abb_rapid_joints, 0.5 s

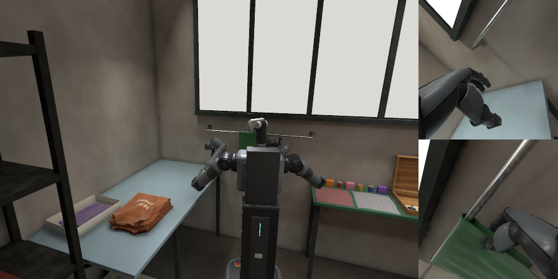R joints 22 49 -24 122 12 -29 133, 631 -107 1134, 43 90 0, 90 -43 0, 1, tips 16 35 125, 24 52 125, 6 53 126, -13 48 121. L joints 9 43 3 136 8 -91 40, 531 374 1056, 38 21 -90, -84 -33 -43, 70, tips 17 -4 124, 27 -90 125, 6 -90 125, -17 -91 121. Torso joints 598. Base. Camera -1390 151 1680, 96 12 -26, 12 -99 -1
T_ROB_R: MoveAbsJ [22.3,48.7,-23.5,121.8,12.3,-29.3,132.9], vmax, fine, tool0;
T_ROB_R: g_MoveTo 0.9;
T_ROB_R: Set_thumb [16.2,35.0,125.4];
T_ROB_R: Set_index [23.9,51.6,125.2];
T_ROB_R: Set_middle [5.6,53.1,126.3];
T_ROB_R: Set_ring [-12.6,47.6,121.1];
T_ROB_L: MoveAbsJ [9.1,42.7,3.4,136.1,7.9,-91.0,39.9], vmax, fine, tool0;
T_ROB_L: g_MoveTo 69.9;
T_ROB_L: Set_thumb [16.8,-3.7,123.9];
T_ROB_L: Set_index [27.5,-89.8,124.9];
T_ROB_L: Set_middle [5.6,-90.5,124.5];
T_ROB_L: Set_ring [-16.5,-90.7,121.0];
Set_torso [598.1];
Set_base [0.0,0.0,0.0];

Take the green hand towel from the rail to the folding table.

T_ROB_R: g_MoveTo 20.7;
T_ROB_R: Set_thumb [17.2,28.3,123.5];
T_ROB_R: Set_index [25.2,65.6,123.7];
T_ROB_R: Set_middle [5.6,65.8,124.9];
T_ROB_R: Set_ring [-13.7,64.0,121.0];
T_ROB_L: g_MoveTo 72.6;
T_ROB_L: Set_thumb [16.8,-1.8,123.9];
T_ROB_L: Set_index [27.6,-90.0,124.9];
T_ROB_L: Set_middle [5.6,-91.5,124.5];
T_ROB_L: Set_ring [-16.7,-91.2,121.1];
